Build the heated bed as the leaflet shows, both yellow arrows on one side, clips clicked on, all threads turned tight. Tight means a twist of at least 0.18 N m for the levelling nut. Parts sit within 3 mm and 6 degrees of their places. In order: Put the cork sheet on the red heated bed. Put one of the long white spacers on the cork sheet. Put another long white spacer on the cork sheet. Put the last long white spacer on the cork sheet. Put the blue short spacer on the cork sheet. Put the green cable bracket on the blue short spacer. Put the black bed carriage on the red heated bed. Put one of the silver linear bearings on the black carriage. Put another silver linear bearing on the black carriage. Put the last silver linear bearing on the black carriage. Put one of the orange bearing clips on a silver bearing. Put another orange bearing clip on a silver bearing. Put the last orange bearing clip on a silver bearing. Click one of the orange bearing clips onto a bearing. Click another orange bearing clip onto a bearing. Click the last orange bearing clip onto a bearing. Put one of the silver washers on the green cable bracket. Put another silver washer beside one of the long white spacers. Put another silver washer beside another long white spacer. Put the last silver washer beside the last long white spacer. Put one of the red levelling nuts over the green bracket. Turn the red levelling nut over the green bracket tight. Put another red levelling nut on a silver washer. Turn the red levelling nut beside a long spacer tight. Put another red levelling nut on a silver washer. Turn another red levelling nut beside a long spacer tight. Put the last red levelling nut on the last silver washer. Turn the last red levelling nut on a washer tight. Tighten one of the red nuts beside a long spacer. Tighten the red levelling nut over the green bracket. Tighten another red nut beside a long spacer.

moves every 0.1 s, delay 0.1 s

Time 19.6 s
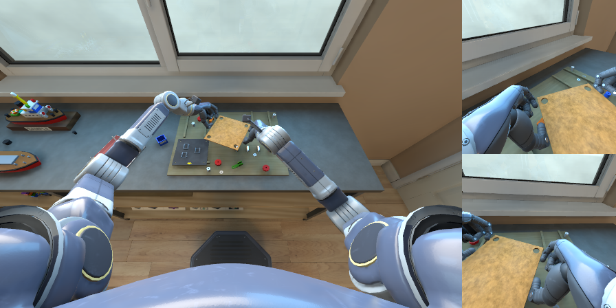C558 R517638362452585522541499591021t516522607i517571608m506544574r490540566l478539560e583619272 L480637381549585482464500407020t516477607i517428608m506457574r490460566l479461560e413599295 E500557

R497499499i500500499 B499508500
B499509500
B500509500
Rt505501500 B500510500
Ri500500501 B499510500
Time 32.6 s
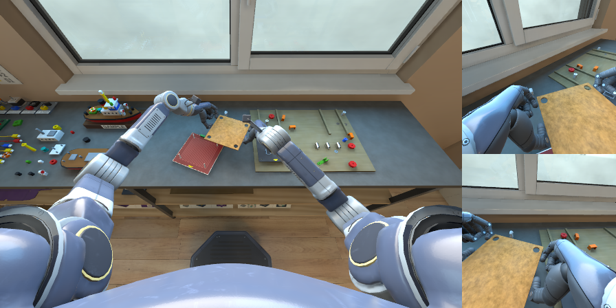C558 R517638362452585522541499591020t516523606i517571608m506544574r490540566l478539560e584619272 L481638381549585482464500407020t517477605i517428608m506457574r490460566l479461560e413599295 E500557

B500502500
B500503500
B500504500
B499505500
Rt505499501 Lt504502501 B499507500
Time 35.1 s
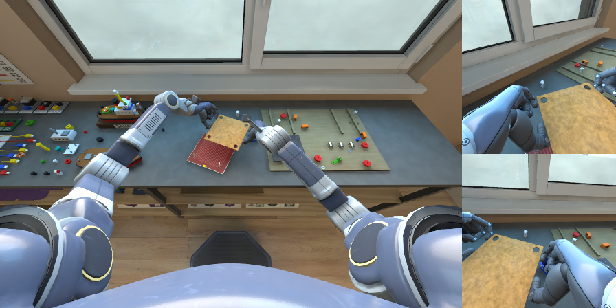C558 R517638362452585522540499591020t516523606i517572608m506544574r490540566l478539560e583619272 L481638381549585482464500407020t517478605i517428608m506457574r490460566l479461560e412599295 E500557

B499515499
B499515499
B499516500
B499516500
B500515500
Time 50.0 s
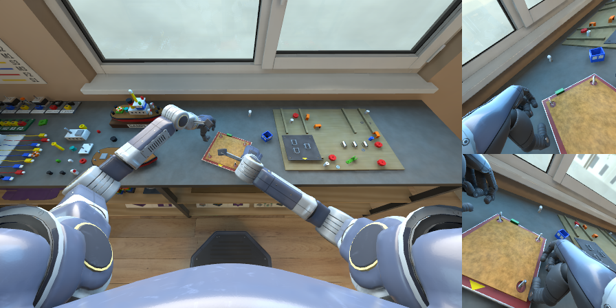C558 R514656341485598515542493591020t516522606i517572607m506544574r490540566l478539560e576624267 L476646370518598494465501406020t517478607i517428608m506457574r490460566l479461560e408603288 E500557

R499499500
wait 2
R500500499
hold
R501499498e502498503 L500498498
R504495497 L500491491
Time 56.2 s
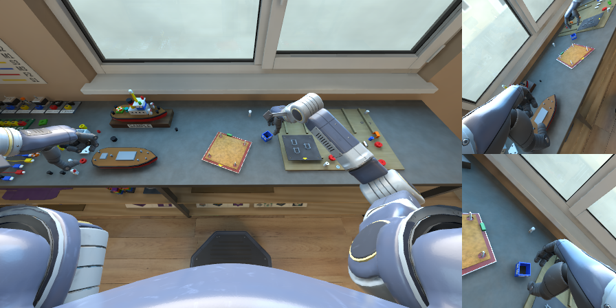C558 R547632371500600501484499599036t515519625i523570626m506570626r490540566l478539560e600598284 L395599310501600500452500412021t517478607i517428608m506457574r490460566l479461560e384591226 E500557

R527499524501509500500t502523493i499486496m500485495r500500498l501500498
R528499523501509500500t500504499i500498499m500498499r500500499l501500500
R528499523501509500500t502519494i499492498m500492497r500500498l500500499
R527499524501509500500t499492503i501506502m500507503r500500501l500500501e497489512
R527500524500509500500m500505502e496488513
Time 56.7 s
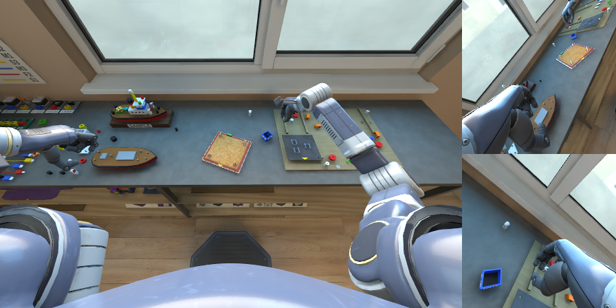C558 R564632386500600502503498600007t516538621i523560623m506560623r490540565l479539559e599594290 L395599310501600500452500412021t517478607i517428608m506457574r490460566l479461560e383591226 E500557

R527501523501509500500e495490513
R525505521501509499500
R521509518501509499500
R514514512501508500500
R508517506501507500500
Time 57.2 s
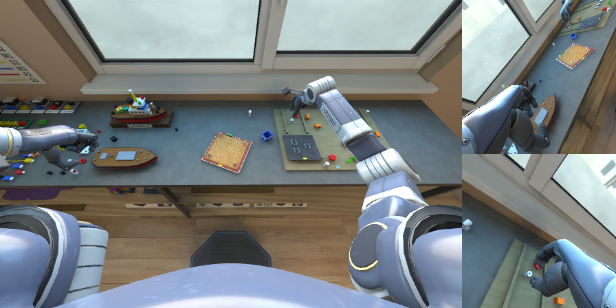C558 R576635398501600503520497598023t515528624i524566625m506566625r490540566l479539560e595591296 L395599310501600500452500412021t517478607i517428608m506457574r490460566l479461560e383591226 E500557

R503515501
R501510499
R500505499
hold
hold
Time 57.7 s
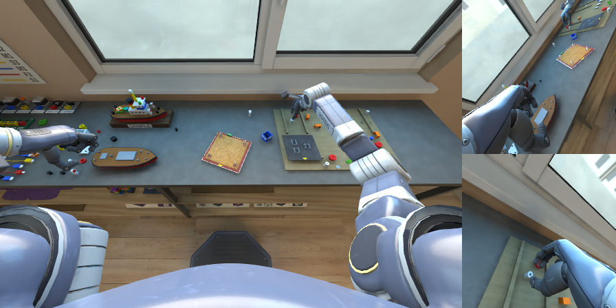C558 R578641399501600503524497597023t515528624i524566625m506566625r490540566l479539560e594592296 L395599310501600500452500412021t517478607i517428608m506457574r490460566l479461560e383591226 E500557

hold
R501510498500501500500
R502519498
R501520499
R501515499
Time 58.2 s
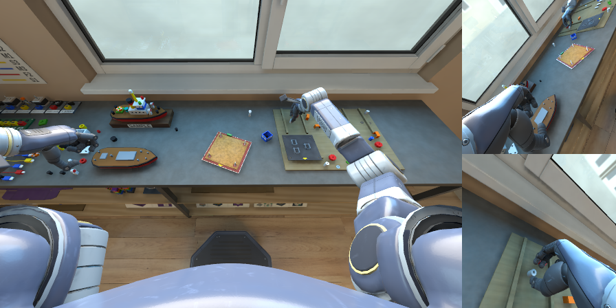C558 R578648399501600503525497597023t515528624i524566625m506566625r490540566l479539560e592595295 L395599310501600500452500412021t517478607i517428608m506457574r490460566l479461560e383591226 E500557

R500508499
R500502499
hold
Rt500505500i500497500m500496500
R501499499t500506500i500496500m500495500
Ri500496500
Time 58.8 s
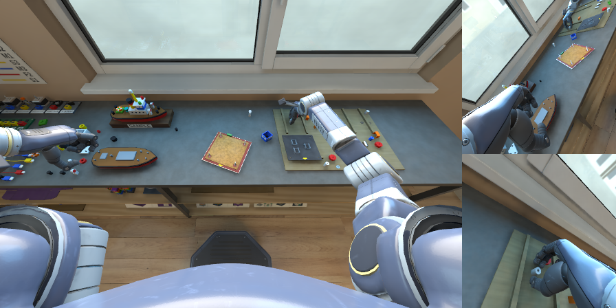C558 R578650399501600503525497597020t515530624i524565625m506564625r490540566l479539560e592596295 L395599310501600500452500412021t517478607i517428608m506457574r490460566l479461560e383591226 E500557

Rt500505500i500496500m500495500
Rt500504500i500496500m500495500
Rt500504500i500495500m500495500
Rt500499500i500495500m500500499
Ri500495500m500501499
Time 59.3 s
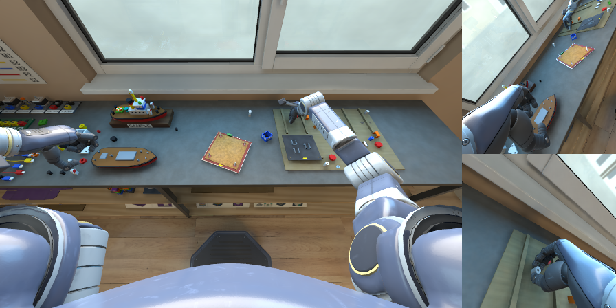C558 R578650399501600503525497597009t515535625i524558625m506559626r490540566l479539560e592596295 L395599310501600500452500412021t517478607i517428608m506457574r490460566l479461560e384591226 E500557

Rt500504499i499500500m500498499
Rt500509498i499499499m500495499r500500499l500500499
Ri499499499r500500497l500500497
Rt500508497i499496498m500495498
Rt500508497m500495498r500500497
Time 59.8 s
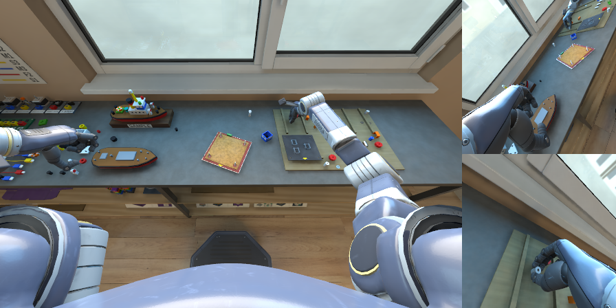C558 R578650399501600503525497597007t516536625i523557625m506559625r490540565l479539559e592596295 L395599310501600500452500412021t517478607i517428608m506457574r490460566l479461560e383591226 E500557

Rr500500497l501501498
Rt500509498m500495498l501501498
R500497499r500500497l501501498
R500487499m499494498r500500497l500500498e504493502
R500474499t500510497l500500498e507489503
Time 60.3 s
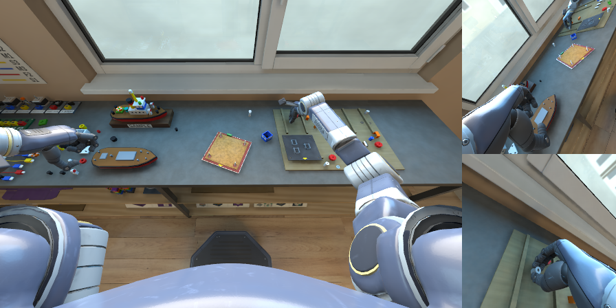C558 R578649398501600503525497597006t516536625i523557625m507558625r490540560l479540555e593595295 L395599310501600500452500412021t517478607i517428608m506457574r490460566l479461560e383591226 E500557

R496461496500499500500r500501497l500500498e508487503
R489456493500498500500l500501498e508487502
R475467485500497500500i500495498m500494497e505494500
R460484478499497500500t499511496r499501499l500501499e500503498
R454495475499497500500i499495499l500501499e496508498
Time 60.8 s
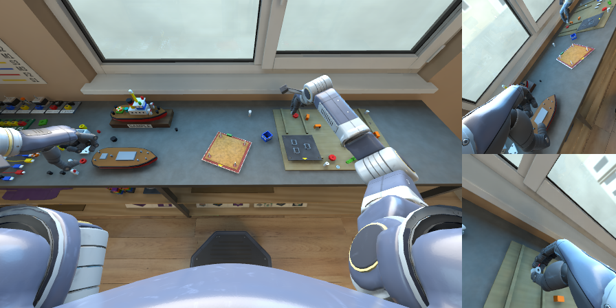C558 R570631394501600504522496598005t516536625i524556625m506558625r490541557l478541552e596591295 L395599310501600500452500412021t517478607i517428608m506457574r490460566l479461560e383592226 E500557

R452499475500497500500i499496499r500501499e493508500
R452500475500497500500e491508502
R452500474499496500500e489507504
R453500474499496501500m500493497r500501500e487507505
R452500475500497501500e485505507
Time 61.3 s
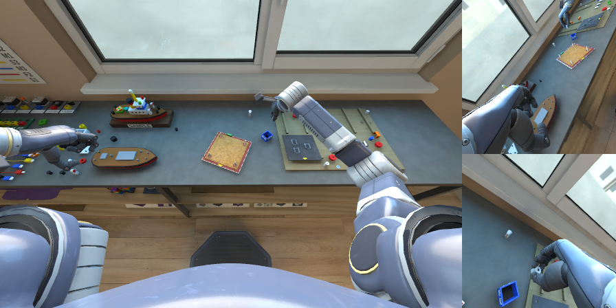C558 R546631382501600503516497599005t515537624i524556625m506558625r490542556l478542551e593595295 L395599310501600500452500412021t517478607i517428608m506457574r490460566l479461560e384591226 E500557

R453500475500497500500
R453500474500497500500
R453500474500497500500
R453499474499497500500e477500513
R453499475499497500500e475498513
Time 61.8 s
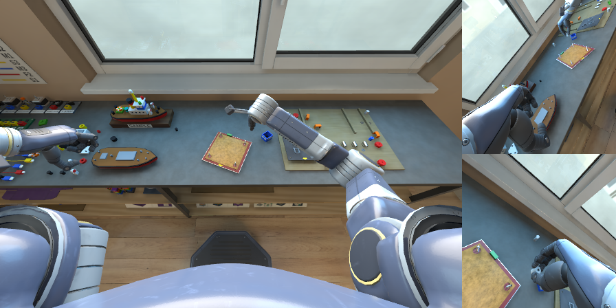C558 R520631368501600504511496599005t515537624i524556625m506558625r490543556l478542551e583598299 L395599310501600500452500412021t517478607i517428608m506457574r490460566l479461560e384591226 E500557

R453499475500496500500e472499512
R453500474500496501500e470500511
R453500474500497501500e467499511
R453500475500497500500e464497510
R455502476500497500500e463497507
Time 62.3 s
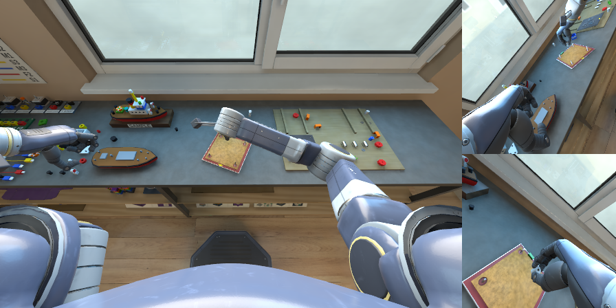C558 R491631353500600503504497600005t515537624i524556625m506558625r490543556l478542551e563597307 L395599310501600500452500412021t517478607i517428608m506457574r490460566l479461560e384591226 E500557

R462510479500497500500
R473519484500497500500
R486522491
R497518497500499501500
R501510499
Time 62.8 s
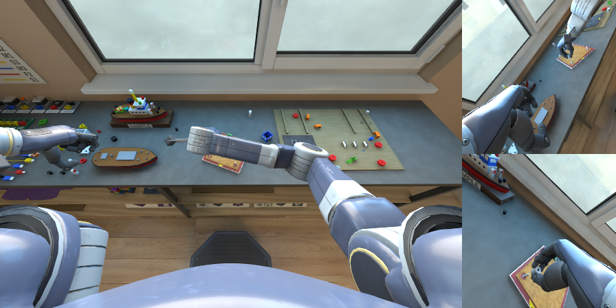C558 R475639345501600503499497600005t515537624i524556625m506558625r490543556l478542551e554600306 L395599310501600500452500412021t517478607i517428608m506457574r490460566l479461560e384592226 E500557

hold
hold
hold
hold
Rt498510497i499497499m500492496
R502499500
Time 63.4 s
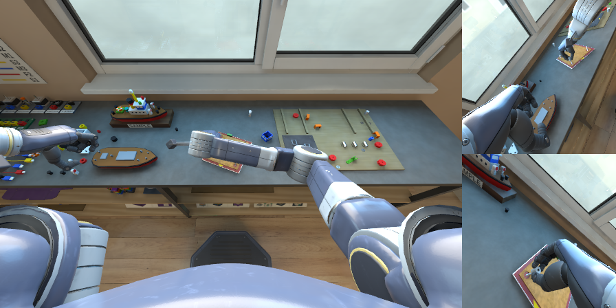C558 R476641345500600503499497600005t515537624i524556625m506558625r490543556l478542551e554600305 L395599310501600500452500412021t517478607i517428608m506457574r490460566l479461560e384592226 E500557

hold
hold
hold
R500501499500500499500t499508498i500499500m500495498
R500502498500500498500
R500503498
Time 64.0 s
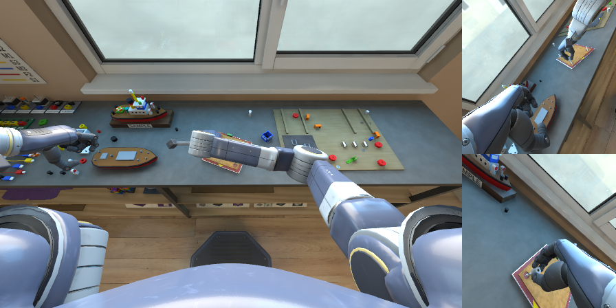C558 R476641345501600503499497600006t515536625i524556625m506558625r490543556l478542551e553600305 L395599310501600500452500412021t517478607i517428608m506457574r490460566l479461560e384592226 E500557

R501503499500500499500m500494497
R501504499
R501504499
hold
hold
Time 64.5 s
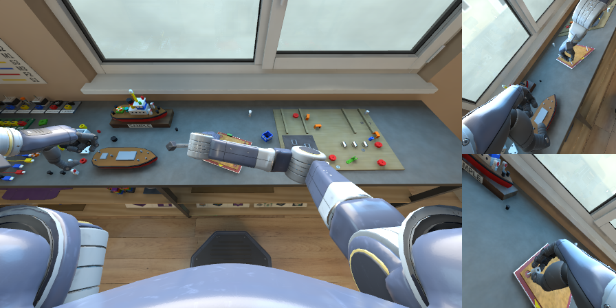C558 R476643345503600503499497600006t515536625i524556625m506558625r490543556l478542551e553601305 L395599310501600500452500412021t517478607i517428608m506457574r490460566l479461560e384592226 E500557

hold
R501507499
R501514499e501502499
R501515498
R501512499t499506498m500496498
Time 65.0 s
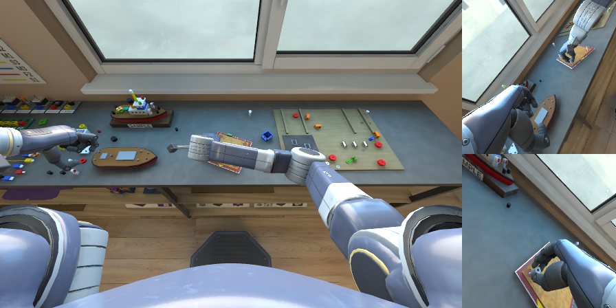C558 R476647345503600503499497600006t515536625i524556625m506558625r490543556l478542551e553601305 L395599310501600500452500412021t517478607i517428608m506457574r490460566l479461560e384591226 E500557

R501507499t500502500i500499500m500498500
Rt500499500i500501500m500501500
Rt500498500i500503500m500503500
Rt500497500i500504500m500504500
R500500499t500496500i500505500m500504500
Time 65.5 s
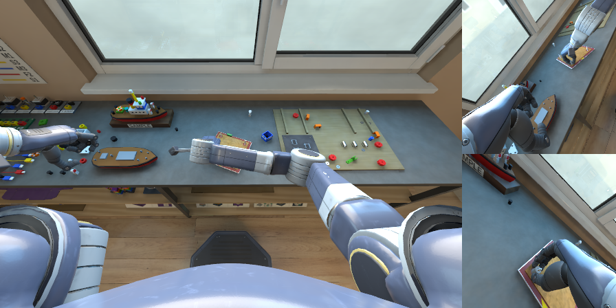C558 R476650345503600503499497600010t515534625i524558625m506560625r490543556l478542551e553602304 L395599310501600500452500412021t517478607i517428608m506457574r490460566l479461560e384591226 E500557

Rt500494499i500506500m500506500r500500503l501498502
Rm500504500r500499504l500499503
Rr500498507l501498506
Rr500499504l500499503
Rt501500500r499501503
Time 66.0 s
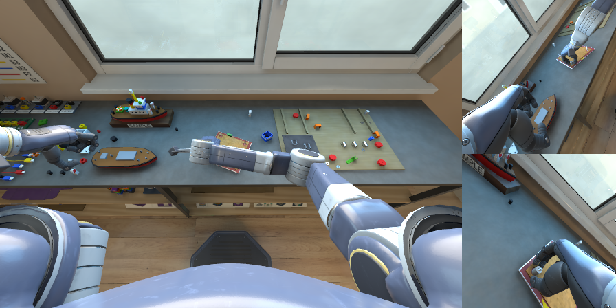C558 R475650345503600503499497600022t514528624i524565625m506566625r490541562l479540555e553602304 L395599310501600500452500412021t517478607i517428608m506457574r490460566l479461560e384591226 E500557

Rr500500502l500500502
Rr500500502
hold
Rr500499501l500500502
Rt500503500i500496500m500496500r500499502l501499502
Rt500504500i500495500
Ri500495500m500495500
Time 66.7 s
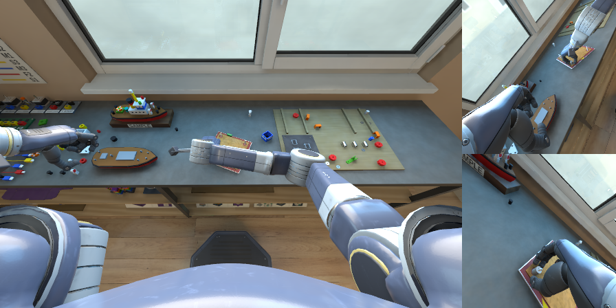C558 R475650345503600503499497600021t515529624i524564625m506565625r490540565l478539559e553602304 L395599310501600500452500412021t517478607i517428608m506457574r490460566l479461560e384591226 E500557

Rt500503500i500495500m500495500
Rt500503500i500495500m500495500
Rt500503500i500494500m500495500
Rt500503500i499494500m500501500
Rt500499500m500499500
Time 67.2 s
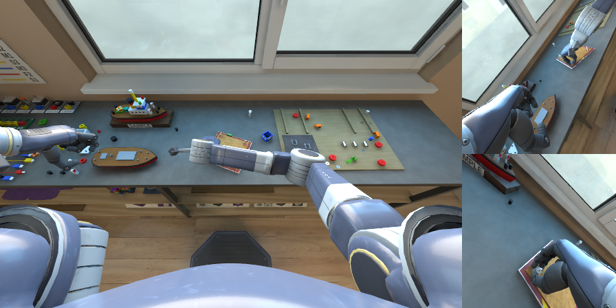C558 R475650345503600503499497600008t516533624i524555626m506558626r490540566l479539560e553602304 L395599310501600500452500412021t517478607i517428608m506457574r490460566l479461560e384591226 E500557

Rt500504499i499498499m500497499r500500499l500500499
Rt500508498i499497498m500494498r500500497l500500497
Rt500505499i499499499m500496499
R501498499t500505498i499498499m500496498r500500497l501500497
R501497499t501506498r500500497l501500497
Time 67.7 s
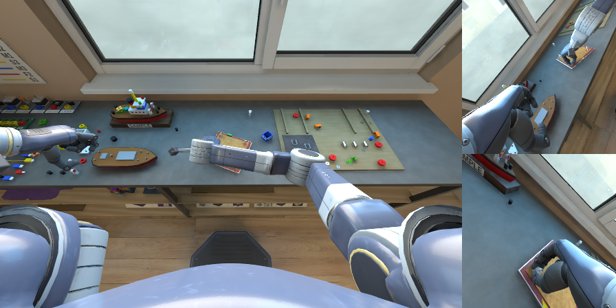C558 R475650345503600503499497600007t515534624i524554626m507558626r490540564l479539558e553602304 L395599310501600500452500412021t517478607i517428608m506457574r490460566l479461560e384591226 E500557

R501497498i499497498r500500497
Rr500500497l500500498
R500500498m499495498r500500497l500501498
R500501498t500507498i500496499
R501502498t500506498r500501498l500501498
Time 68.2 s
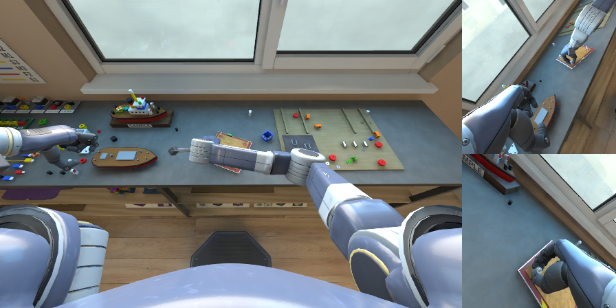C558 R475649345503600503499497600006t516535624i523555625m506558626r491540559l479539554e553602304 L395599310501600500452500412021t517478607i517428608m506457574r490460566l479461560e384591226 E500557

R501502498t500505499i499497499m500496498
Rt500501500i499499500m500499500r499500500l500500501
Rt500499500i499501500m500501500r500499501
Rt500497500i500502500m500502500
Rt500496500i500503500m500503500
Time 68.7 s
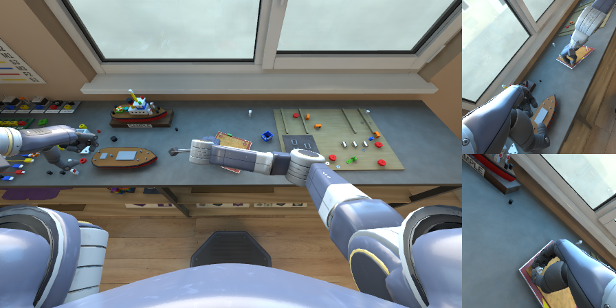C558 R475650345503600503499497600008t515534624i523557626m506560626r490540559l479540553e553603304 L395599310501600500452500412021t517478607i517428608m506457574r490460566l479461560e384591226 E500557

Rt500495500i500504499m500504499
Ri500508499m500506499r500500503l500500502
Ri500507500m500504500
hold
Rr500500502l500500502
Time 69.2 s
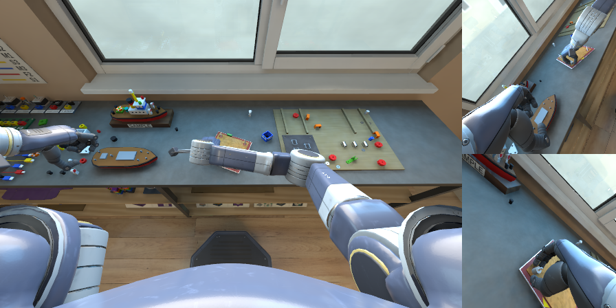C558 R475650345503600503499497600021t515529624i524565625m506566625r491540562l478540555e553603304 L395599310501600500452500412021t517478607i517428608m506457574r490460566l479461560e384591226 E500557

Rt500499501m500499500r500500502
Rl500500502
Rr500500502l500500502
hold
Rr499501502l501499502
R501498499
R501488499
R502475499t500499500m500501500
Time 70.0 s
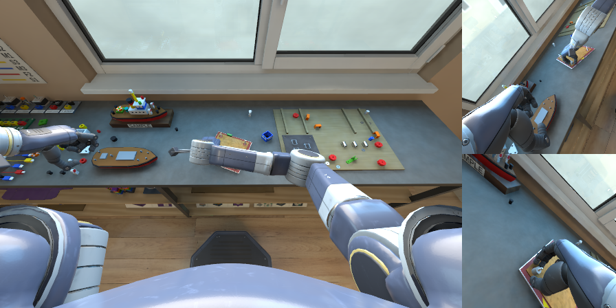C558 R475649344503600503499497600022t515528625i524566625m506565626r490540566l479539560e553602304 L395599310501600500452500412021t517478607i517428608m506457574r490460566l479461560e384591226 E500557

R509463499500496500500e511488508
R519459498500491501500e524488507
R535470497500487501500e542495498
R548486495500484500500e556502487
R553495495500483500500e562505477
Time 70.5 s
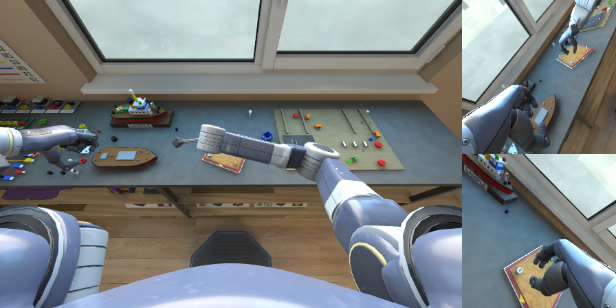C558 R486633344501600503484497599023t515527625i524566625m506566626r490540566l479539560e571599304 L395599310501600500452500412021t517478607i517428608m506457574r490460566l479461560e384592226 E500557

R554499494499482500500e561504470
R554500495499482500500e558500464
R554499495500483500500e555495460
R555499495500483500500e551490458
R555500496500482500500e546486457
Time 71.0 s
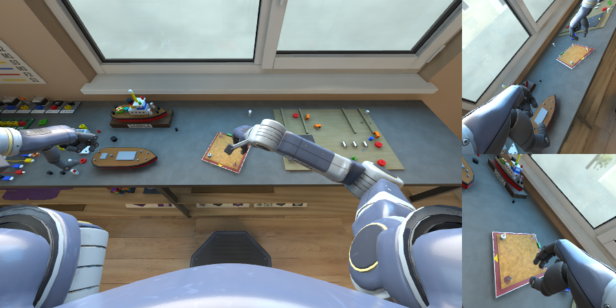C558 R515632341500600503452497588023t515527625i524566625m506566626r490540566l479539560e601598284 L395599310501600500452500412021t517478607i517428608m506457574r490460566l479461560e384592226 E500557

R555500496500482500500
R555499495500483500500
R555499495499483500500
R554500495499482500500
R553500495500482500500
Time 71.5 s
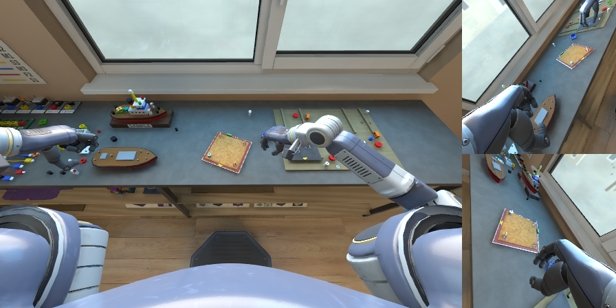C558 R545632339499600503427497568023t515527625i524566625m506566626r490540566l479539560e618589262 L395599310501600500452500412021t517478607i517428608m506457574r490460566l479461560e383591226 E500557

R553499495500482500500
R553499495499481500500
R553500495499481500500e504493494
R553500495500482500500e504491499
R553500495500482500500e504490504
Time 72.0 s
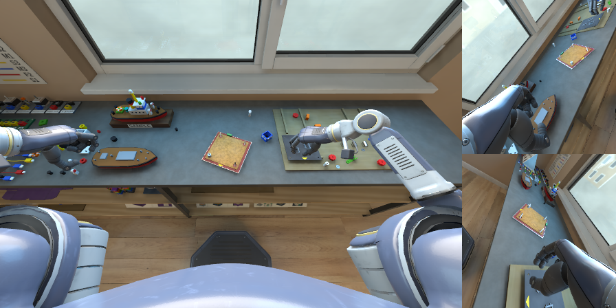C558 R574632337497600502408497540023t515527625i524566625m506566626r490540566l479539560e621586255 L395599310501600500452500412021t517478607i517428608m506457574r490460566l479461560e383592226 E500557

R553500495500482500500e503490510
R552502496500482499500e501490515
R544510496500482499500e499492519
R533518497500483500500e497495521
R518521498500488499500
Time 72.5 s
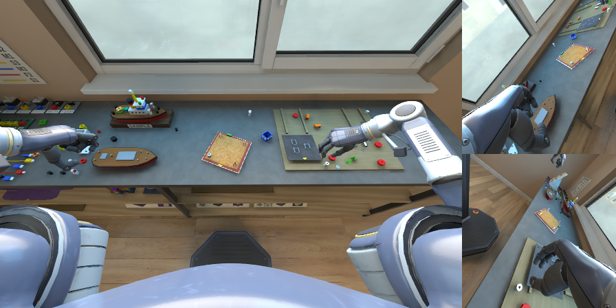C558 R598634335497600501401497511023t515527625i524566625m506566626r490540566l479539560e621582260 L395599310501600500452500412021t517478607i517428608m506457574r490460566l479461560e383592226 E500557

R506518499500494499500
R500510499
hold
R500500499500500499500
hold
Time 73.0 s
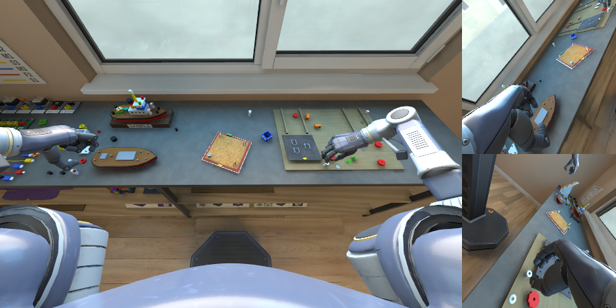C558 R603641335497600500400497499023t515527625i524566625m506566626r490540566l479539560e620583265 L395599310501600500452500412021t517478607i517428608m506457574r490460566l479461560e383592226 E500557

R500501499 L500500499
R501509498
R501518498
R501520498
R500516499
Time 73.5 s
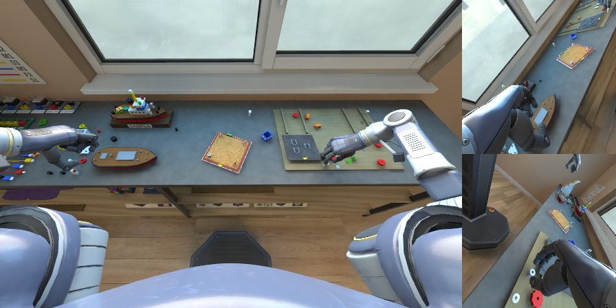C558 R603647334497600500400497499023t515527625i524566625m506566626r490540566l479539560e618586265 L395599310501600500452500412021t517478607i517428608m506457574r490460566l479461560e383592226 E500557

R500508499
hold
hold
Rt500505500i500496500m500495500
Rt500506500i500495500
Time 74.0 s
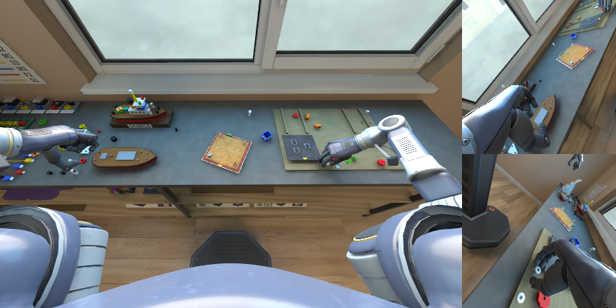C558 R604650334497600500400497499022t515528625i524565625m506565626r490540566l479539560e618587265 L395599310501600500452500412021t517478607i517428608m506457574r490460566l479461560e383592226 E500557

Rt500506500i500495500m500494500
Rt500506500i500495500m500494500
Rt500505500i500495500m500494500
Ri500495500m500497500
Rt500500499i500494500m500500499
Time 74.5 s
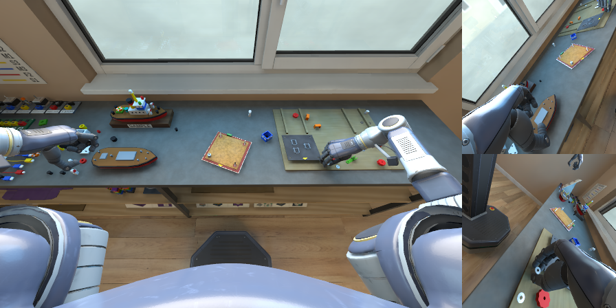C558 R604650334497600500400497499009t515534625i524558626m506558626r490540566l479539560e618587265 L395599310501600500452500412021t517478607i517428608m506457574r490460566l479461560e383592226 E500557

Rt500505498i500499499m500497498
Rt501510497i499498499m500494498r500500499l500500499
Rt501512497i499498498m500494498r500500497l501500497
hold
Ri499496498m500494497r500500497
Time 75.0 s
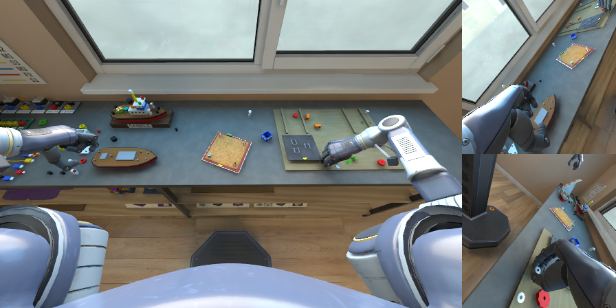C558 R604650334497600500400497499006t515536625i524557625m506558626r490540564l479539558e618587265 L395599310501600500452500412021t517478607i517428608m506457574r490460566l479461560e383592226 E500557

Rr500500497l501500497
hold
Rt501510497r500500497
Rr500501497l500500498
Ri499495499l500500498
R499500499t501511497r500501497
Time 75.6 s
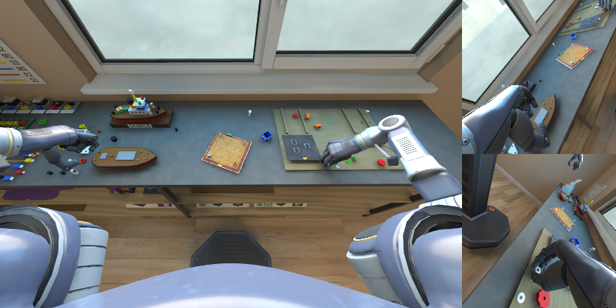C558 R603650334497600500400497499006t515536625i524557625m506558626r490540559l479539554e618587265 L395599310501600500452500412021t517478607i517428608m506457574r490460566l479461560e383592226 E500557

Rr500501498l500501498
Ri499495498m499494497
Rr500501499
Rt501512496r499501499l500501499
hold
